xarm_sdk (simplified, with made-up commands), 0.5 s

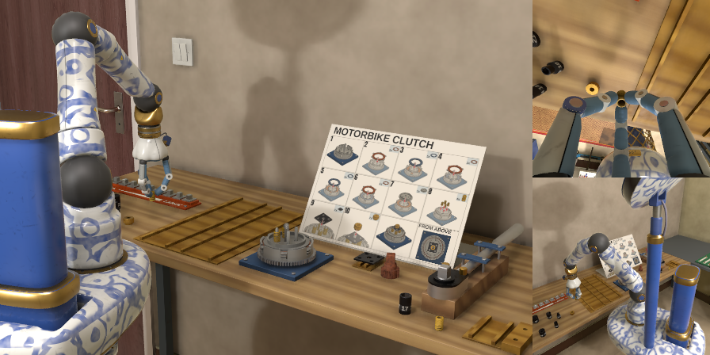R 501 39 90, 1 1 -100, -59 -81 -1, 12, tips 0 -14 145, 12 7 146, -12 7 146. Base. Camera -1280 -765 693, 92 25 -28, 26 -96 0
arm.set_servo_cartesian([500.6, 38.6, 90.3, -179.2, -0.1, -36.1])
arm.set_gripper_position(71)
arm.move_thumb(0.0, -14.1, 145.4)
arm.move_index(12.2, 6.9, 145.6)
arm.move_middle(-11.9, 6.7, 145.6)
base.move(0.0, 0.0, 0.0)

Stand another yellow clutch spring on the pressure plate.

arm.set_servo_cartesian([461.2, -71.9, 132.2, -178.9, 0.0, -36.1])
arm.set_gripper_position(0)
arm.move_thumb(0.0, -11.4, 144.2)
arm.move_index(8.4, 4.9, 143.0)
arm.move_middle(-8.2, 4.8, 143.0)
